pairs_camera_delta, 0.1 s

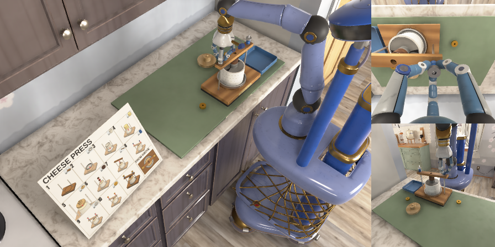R 155 -279 1481, 1 62 78, -96 23 -18, 13, tips 0 -14 146, 13 8 146, -13 7 146. Base. Camera 1231, -1 -62 -78

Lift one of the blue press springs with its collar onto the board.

position x=-1 y=-18 z=-23 grip=-13 thumb thumb_x=+0 thumb_y=+11 thumb_z=-5 index index_x=-15 index_y=-9 index_z=-8 middle middle_x=+15 middle_y=-7 middle_z=-8 | base forward=+0 left=+0 turn_left=+0.0
